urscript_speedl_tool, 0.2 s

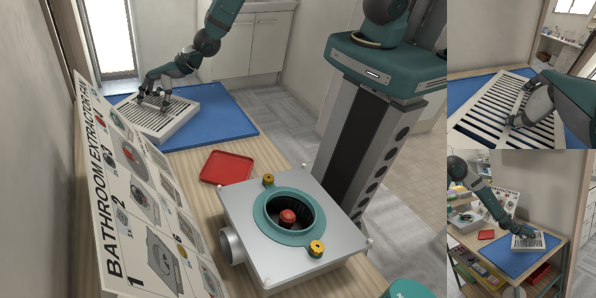R -185 447 731, -23 86 -45, -89 0 46, 45, tips 15 9 125, 15 94 126, 6 44 71. Base. Camera 496, 3 64 77, 100 -5 0

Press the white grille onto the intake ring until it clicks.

speedl(in_tool([0.000, 0.000, 0.000, 0.00, 0.00, 0.00]), a=5)
rq_move(187)
set_thumb([0.005, 0.063, -0.010])
set_index([0.005, -0.071, 0.003])
set_middle([0.000, -0.002, -0.027])
set_base([0.000, 0.000, 0.00])
